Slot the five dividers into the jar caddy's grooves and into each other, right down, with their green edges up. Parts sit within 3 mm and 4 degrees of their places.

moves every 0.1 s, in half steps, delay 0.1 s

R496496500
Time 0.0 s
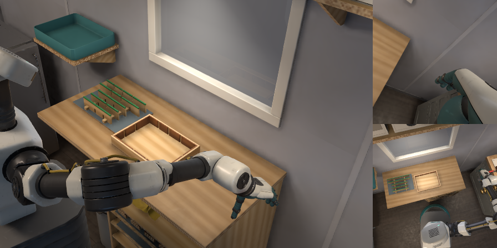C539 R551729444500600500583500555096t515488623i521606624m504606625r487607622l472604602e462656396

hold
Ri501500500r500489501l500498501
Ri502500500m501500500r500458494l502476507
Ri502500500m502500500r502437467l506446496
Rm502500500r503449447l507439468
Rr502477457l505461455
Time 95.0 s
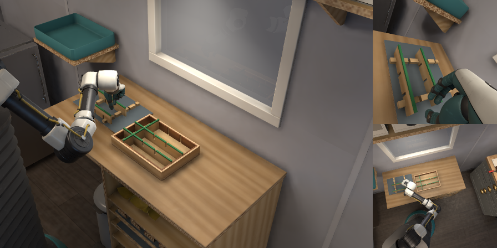C539 R430756603499600505502495600016t515531624i523562625m506562625r490540566l479539560e414723500

R471502525499538497500
R469504523498538499500
R470504522500540500500
R470504522501540498500
R470506519499538497500
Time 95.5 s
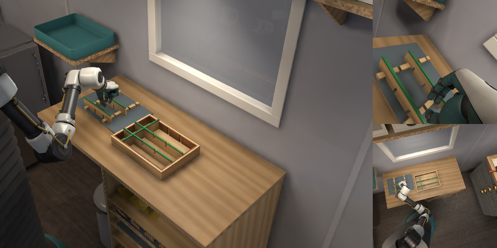C539 R423757610501600504536496593016t515531624i523562625m506562625r490540566l479539560e391738514

R470506519498538499500
R471506517498536499500
R472504516499532497500
R478504510501526498500
R484502507500520500500
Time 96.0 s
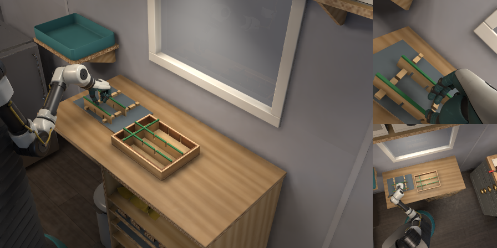C539 R416759614503600504564496577016t515531624i523562625m506562625r490540566l479539560e370743526

R492500502
hold
hold
R497510501
R497524501
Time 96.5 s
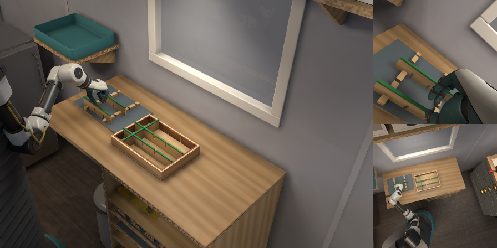C539 R414760615503600503570496571016t515531624i523562625m506562625r490540566l479539560e366743528

R497532501
R498532499
R498528499
R498522499
hold
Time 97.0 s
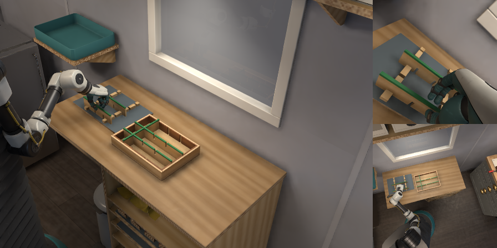C539 R414768615503600503570496571016t515531624i523562625m506562625r490540566l479539560e365743526

R497502501
hold
Rt500503501i500495500m500495500
R498496499
Rt500504500i500495500m500495500
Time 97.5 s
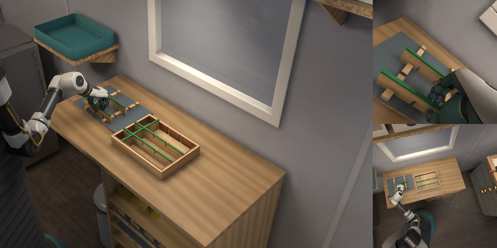C539 R414770615503600503570496571012t515532624i523560625m506560626r490540566l479539560e365743526

Rt500506500i500495500m500494500
Rt500506500i500495500m500495500
Rt500505500i500495500m500494500
Rt500504498i500498499m500498498
Rt501510496i499496498m499496497r500500498l500500498
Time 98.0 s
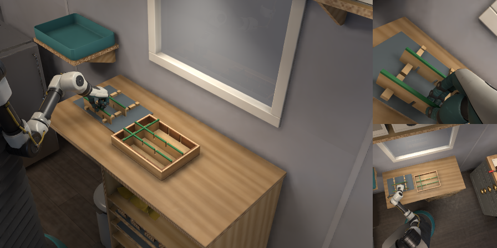C539 R415769615503600503570496571003t515536626i524554626m507554627r490540566l479539560e365743526

Rt502516494i498494497m499494496r500500497
Rm499493496l501500497
R497488501t501515494i499493497m500492496r500500497
R497474501r500500497l501501497
R497454501
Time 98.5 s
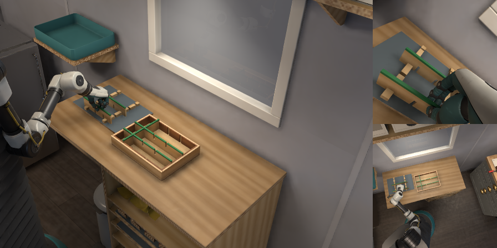C539 R414769615503600503570496571001t515538624i524554625m506554625r491540562l480539557e365743526

R498440499r500500497l500500498
R498434499l500500498
R498438499r499500497l500500498
R497452501
R497474501t502515495r500501498l500501498
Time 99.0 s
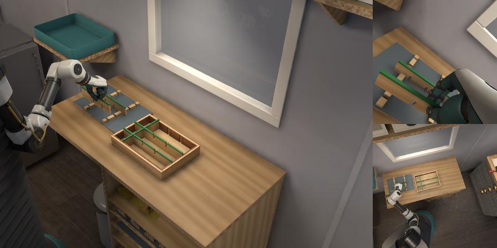C539 R414755615503600504570495571001t515538624i524554625m507554625r490540558l479540553e366742530

hold
hold
R515496483500512500500r499502499l500501499
R534496467500524500500
R550498453501532498500
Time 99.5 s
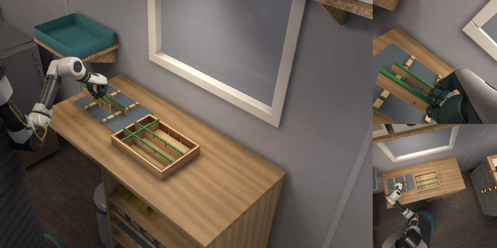C539 R416753613503600503574496567001t516538624i524554625m507554625r490542556l478541551e367742531

R556498447501538498500
R559498442500540500500
R559496445500540500500
R560498443498540499500
R560496443499540497500
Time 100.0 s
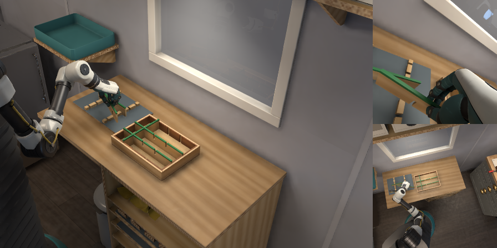C539 R432753600504600502592495539001t516538624i524554625m507554625r490542556l478541551e379741522

R560496443499542497500
R560496443500542500500
R559496445500540500500
R559498445498540499500
R559498445498540499500
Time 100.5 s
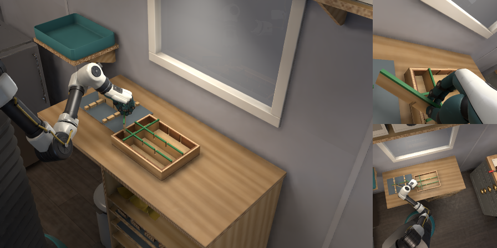C539 R448753585505600501600495504001t516538624i524554625m507554625r490542556l478541551e394737513

R559496445500540500500
R558496444501540498500
R559496442499540497500
R559496445498540499500
R561494446498542499500
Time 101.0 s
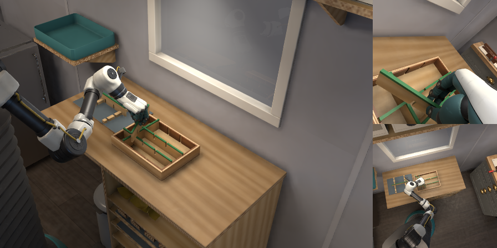C539 R464753571506600499595494469001t516538624i524554625m507554625r490542556l478541551e409728506

R559496445500540500500
R559496445500540500500
R557496445500538500500
R550496453500534500500
R538504465498526499500
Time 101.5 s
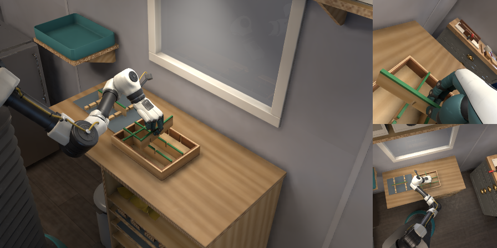C539 R479753557505600497578495438001t516538624i524554625m507554625r490542556l478541551e420717501

R526510476498518499500
R512510488
R502502497501504498500
hold
hold
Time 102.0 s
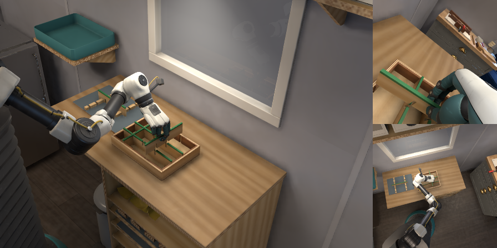C539 R484756552505600496571494429001t516538624i524554625m507554625r490542556l478541551e422715502

hold
R497498501500498500500
R495500501500496500500
R495506501
R497510501
R498514499
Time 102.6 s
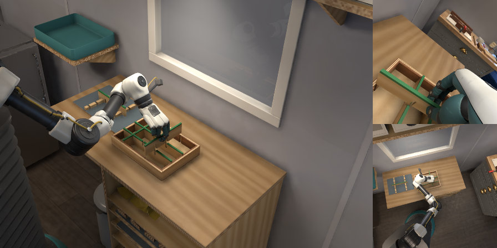C539 R484757552505600496572494431001t516538624i524554625m507554625r490542556l478541551e421715502

R500512500
R498506499500500500500
R497500501
hold
hold
R497498501
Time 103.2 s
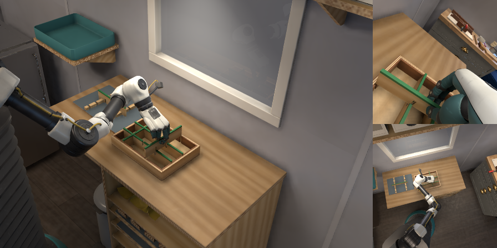C539 R484760552505600496572494431001t516538624i524554625m507554625r490542556l478541551e420717502

R497500501
R497506501
R497510501t503515495i498492497m499493497r500501500
R497508501
hold
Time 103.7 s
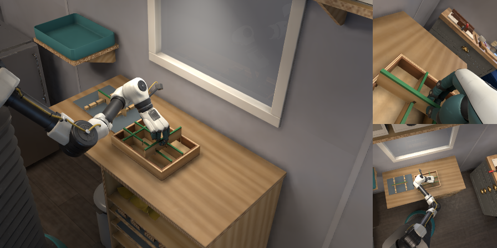C539 R484762552504600496572494431001t516538624i524554625m507554625r490543556l478541551e419718503

hold
hold
R500502500502500501500
R501510498
R499518497
R497522501
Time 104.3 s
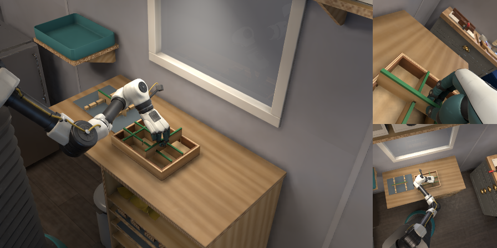C539 R484763552504600497572495431001t516538624i524554625m507554625r490543556l478541551e419718503

R497524501
R497520501
R497514501
R497508501
R498502499
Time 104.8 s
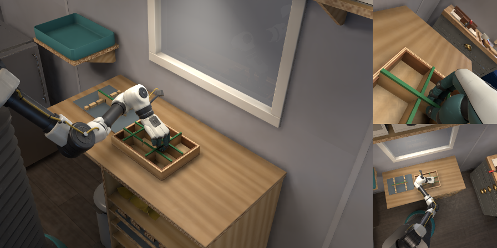C539 R484769552504600497572495431001t516538624i524554625m507554625r490543556l478541551e416721505

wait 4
R498500499
hold
hold
Rt501512496i498494498m499495498
Rt500504499i499498499m500498499
Rt500499500i500501500m500501500
R498498499t500497500i501503500m500503500
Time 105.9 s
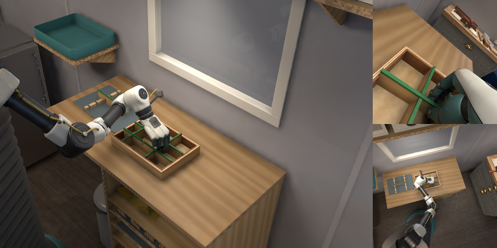C539 R484770552504600497572495431002t516537625i524554625m507554625r490543556l478541551e416721505

Rt500495500i500505500m500505500
Rt500494500i500507500m500507500r500498503l500500503
Rt500496500r500498506l500499503
Rt500499500i500503500r500499504l501498506
Rr500500502l500499504
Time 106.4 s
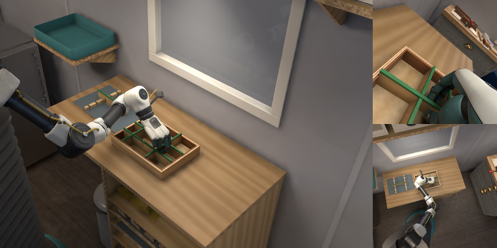C539 R484770552504600497572495431016t516530625i524562625m507562625r490541560l478541554e416721505

Rr500500502l500500503
R499490502t499501500l500500502
R497464501r500500502
R495434504500498500500r500500502
R483424520500488500500r500500502l501500501
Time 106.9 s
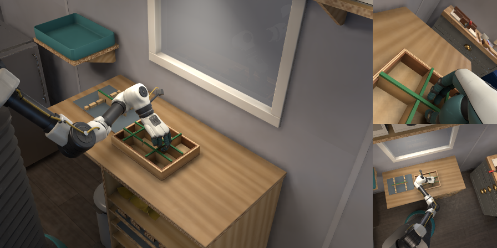C539 R484766552504600497572495431015t515532625i524562625m507562625r490541563l478540558e417720504

R468430541500478500500r500500502
R453456558500468500500
R447482568500464500500r500499501l500499501
R444496573500460500500r500499501
R445500574500460500500
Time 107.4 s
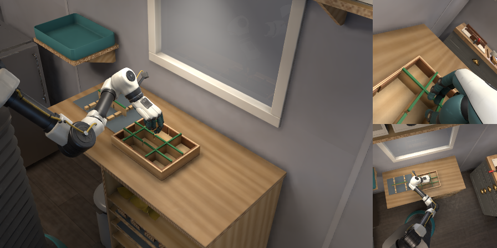C539 R475755565505600498586495450015t515532625i524562625m507562625r490540566l479539559e417720505

R445500574500460500500
R444500573500460500500
R445500572500460500500
R445502572500460500500
R445502572500460500500
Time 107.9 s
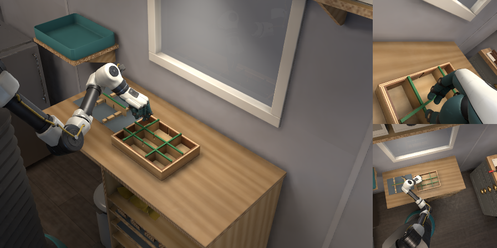C539 R461755584505600499598495483015t515532625i524562625m507562625r490540566l479539560e404731516

R444502573500460500500
R444502573500462500500
R444504573502462501500
R443504571502460501500
R446504570500460500500
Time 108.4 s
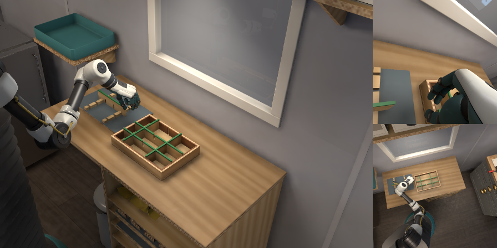C539 R447757603504600501598495518015t515532625i524562625m507562625r490540566l479539560e390736527

R445504572500460500500
R445504572502460501500
R443504571502460501500
R445504572500460500500
R448504567500464500500
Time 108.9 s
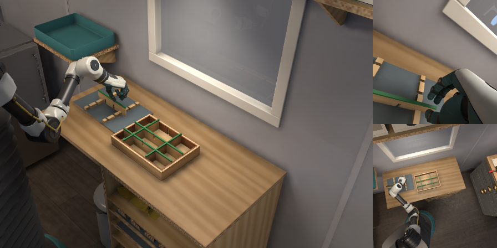C539 R433759621504600502586496551015t515532625i524562625m507562625r490540566l479539560e379737537

R451504561502466501500
R461504549503472499500
R472502534501480498500
R485498517
R493496503
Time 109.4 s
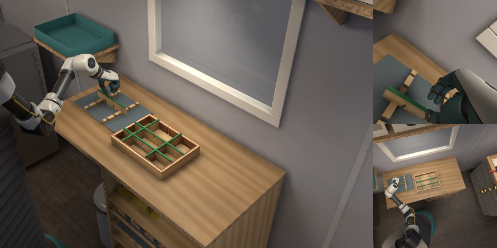C539 R424760634504600503571495571015t515532625i524562625m507562625r490540566l479539560e373735545

R497498498
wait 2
R498510499
R498524499
R498532499
R498532499
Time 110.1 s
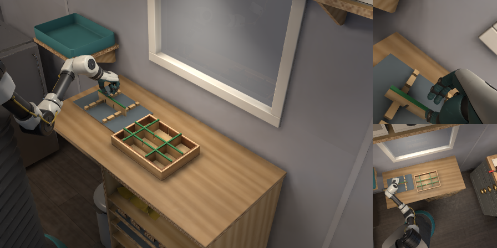C539 R424763635504600503571495571015t515532625i524562625m507562625r490540566l479539560e372735545

R498526499
R497520498
R497510498
hold
hold
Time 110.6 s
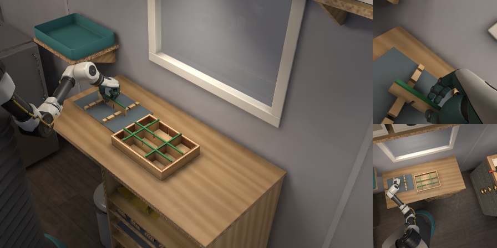C539 R424770635503600503571495571015t515532625i524562625m507562625r490540566l479539560e372736544

Rt500506500i500496500m500494500
hold
Rt500506500i500495500m500494500
Rt500505500i500495500m500494500
Rt500502500i500495500m500496500
